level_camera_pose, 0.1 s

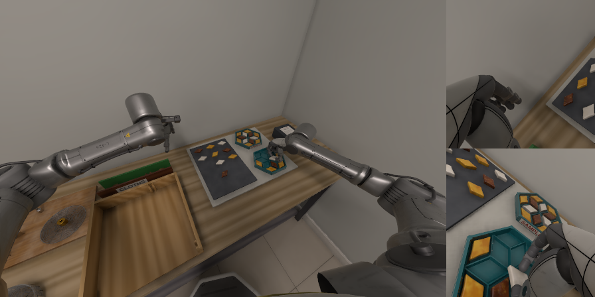R 277 598 551, 5 99 -10, -48 11 87, 12, tips 16 31 122, 18 70 124, 7 47 73, -11 44 65. L -230 418 491, 0 100 0, 18 0 -98, 104, tips 9 10 133, 25 -112 135, 6 -113 135, -11 -113 131. Camera 657, 0 69 72, 100 0 0
R569650388505599490452511587012t500500500i500500500m500500500r500500500 L442605373500600500518500402104t500500500i500500500m500500500r500500500

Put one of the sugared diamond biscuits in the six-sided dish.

R573651390505599489457512590000t500503499i501496499
